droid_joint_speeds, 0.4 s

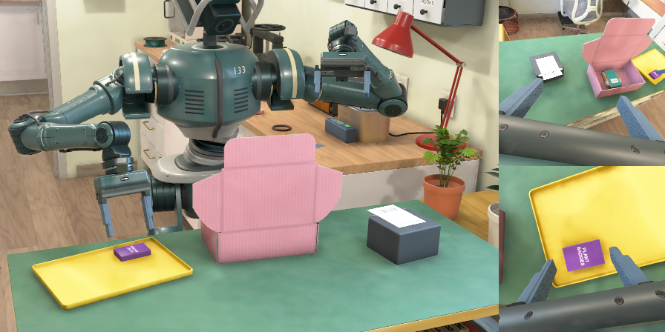R joints 59 60 -55 108 -114 79 27, 517 -286 64, 41 10 -91, 25 -97 1, 80. L joints 33 74 20 144 -89 88 33, 353 264 308, 77 -30 -56, -38 -92 -4, 110. Torso joints 361. Base. Camera 1960 -426 697, -91 26 -32, 27 96 2

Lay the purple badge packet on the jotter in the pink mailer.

[-0.13, -0.05, -0.06, -0.10, -0.10, -0.18, -0.08, 0.27, 0.00, 0.00, 0.00, 0.00, 0.00, 0.00, 0.00, 0.00, 0.000, 0.000, 0.000, 0.000]
